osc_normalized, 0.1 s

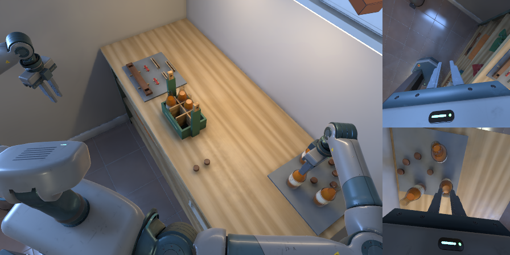R 534 -588 165, 0 0 -100, -79 61 0, 26. L 443 478 260, 0 0 -100, 100 0 0, 24. Base. Camera 12 -298 1034, 52 19 -83, 35 -94 0

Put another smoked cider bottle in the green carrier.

[0.000, 0.000, 0.000, 0.000, 0.000, 0.000, 1.00, 0.000, 0.000, 0.000, 0.000, 0.000, 0.000, 0.63, 0.000, 0.000, 0.000]
